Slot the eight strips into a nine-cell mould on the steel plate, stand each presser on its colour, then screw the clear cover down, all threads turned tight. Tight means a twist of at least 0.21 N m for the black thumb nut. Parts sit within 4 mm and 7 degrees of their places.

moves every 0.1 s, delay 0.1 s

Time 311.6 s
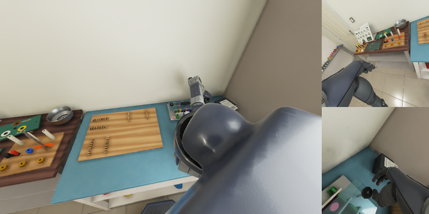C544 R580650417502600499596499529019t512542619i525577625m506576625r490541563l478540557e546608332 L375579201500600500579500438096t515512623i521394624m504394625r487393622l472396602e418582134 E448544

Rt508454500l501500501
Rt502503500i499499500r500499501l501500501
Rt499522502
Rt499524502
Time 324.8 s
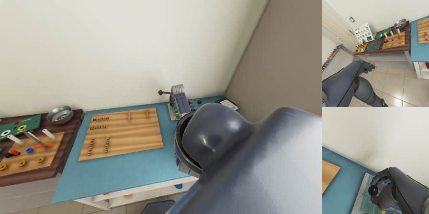C544 R522650413500600500504500600019t509528623i526562625m507563625r490540558l479541553e540624315 L376579201500600500579500438096t515512623i521394624m504394625r487393622l472396602e419582134 E448544

R501499498500522500500
R501498498500517500500t518537483i494482492m496478489r500501499
R500499498499511500500m493476488
R501499498499508500500t519538483r499502499
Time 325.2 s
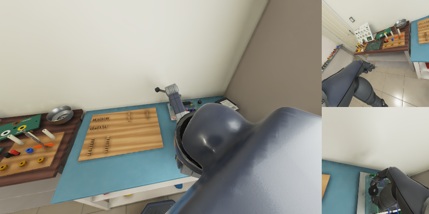C544 R522650413500600500536500593019t507528623i525561625m511564625r490541556l478542551e536624316 L376579201500600500579500438096t515512623i521394624m504394625r487393622l472396602e419582134 E448544

R501499498500508500500
R501499498500508500500t518539482m497477489
R500499498499509500500
R500499498499514500500i497479491m501480490e497494509
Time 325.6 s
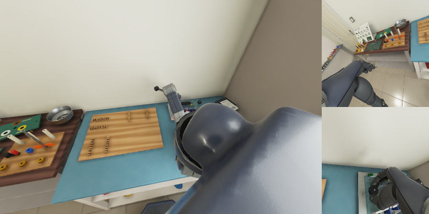C544 R522650413500600500546500589019t514528624i523563625m501560624r490543556l478542551e534623318 L376579201500600500579500438096t515512623i521394624m504394625r487393622l472396602e419582134 E448544

R500499499500520500500i497477490m505488494
R499499500500523500500
R496499501500522500500t508538481m499485492
R500500500500499500500
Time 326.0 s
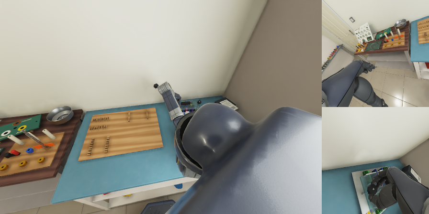C544 R523650413500600500570500571019t515528624i524564625m505560624r490543556l478542551e531621322 L376580201500600500579500438096t515512623i521394624m504394625r487393622l472396602e419582135 E448544

hold
hold
Ri496475490m500485493
hold
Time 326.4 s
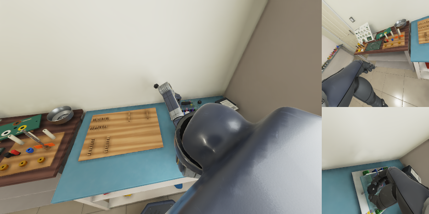C544 R523650413500600500567500575019t516528624i525564625m506559624r490543556l478542551e532621322 L376580201500600500579500438096t515512623i521394624m504394625r487393622l472396602e419582134 E448544

R500500500
Ri493475489m499486493
hold
hold
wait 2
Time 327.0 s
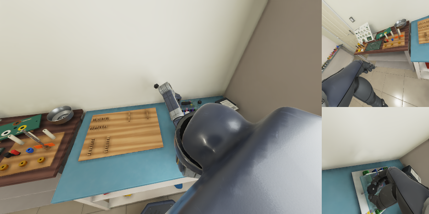C544 R523650412500600500567500575019t517528624i524565625m506559624r490543556l478542551e532621321 L376580201500600500579500438096t515512623i521394624m504394625r487393622l472396602e419582134 E448544

R501500500
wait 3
Rt506528490i497482494m500491496
Rt502509498i499494499m500497499
Rt500499500i500501500m500501500
Rt500498500i500502500m500502500
R500500499t501498500i500503500m500503500
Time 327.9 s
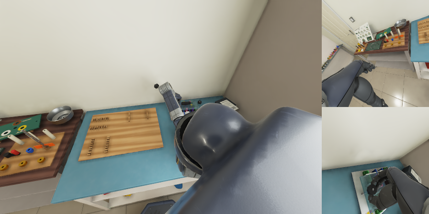C544 R524650413500600500566500575022t516526624i525565626m506560625r490543556l478542551e532621321 L376580201500600500579500438096t515512623i521394624m504394625r487393622l472396602e419582134 E448544

Rt501497500i500504500m500505500
Rt500491500i499510500m500515501r500499502l500500503
Rt499493500i499507499r500498506l500499504
Rt499496500m500508500r500499504
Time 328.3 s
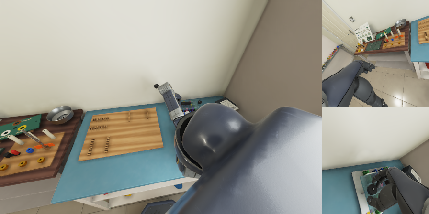C544 R523650412500600500567500575033t517521624i525571626m506567625r490543556l478542552e532621321 L376580201500600500579500438096t515512623i521394624m504394625r487393622l472396602e419582134 E448544

Rt499500500r501497504l501497504
Rr501498504l501498503
Rl501499503
Rr500500502
